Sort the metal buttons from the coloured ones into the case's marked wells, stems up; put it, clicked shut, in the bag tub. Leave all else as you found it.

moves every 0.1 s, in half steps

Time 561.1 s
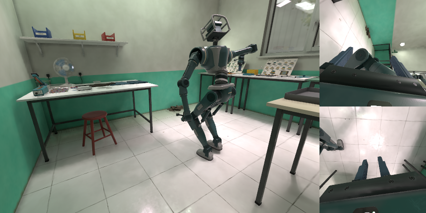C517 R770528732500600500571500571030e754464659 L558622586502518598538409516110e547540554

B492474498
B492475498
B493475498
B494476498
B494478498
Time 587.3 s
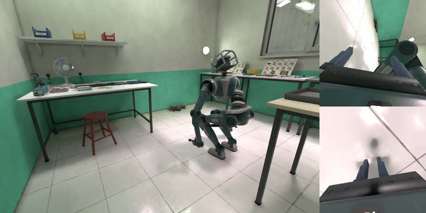C517 R741751697500600500481500402025e755623686 L592697599503518598538409516110e581616567

R500506500498572500500
R502508500500554500500
R500514500500530500500
R500516498
R498510502
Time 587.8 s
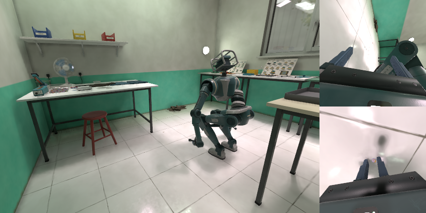C517 R741754697500600500442500419025e752626683 L592697599503518598538409516110e581616567

hold
hold
hold
R498504498
R496506496
hold
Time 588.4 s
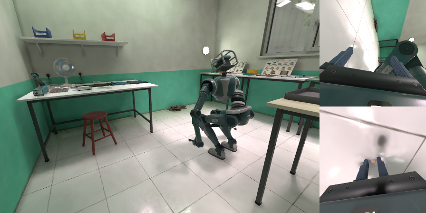C517 R741755697500600500443500418025e750627683 L592697599503518598538409516110e581616567

R498502500
hold
hold
R500502500
R500504500
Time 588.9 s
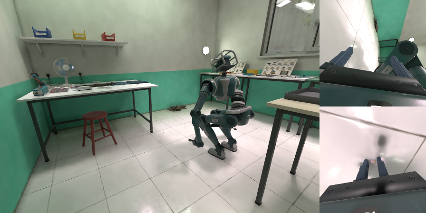C517 R740756696500600500443500418025e750628683 L592697599503518598538409516110e581616567

hold
R500502502
hold
hold
R500500498500500500497
hold
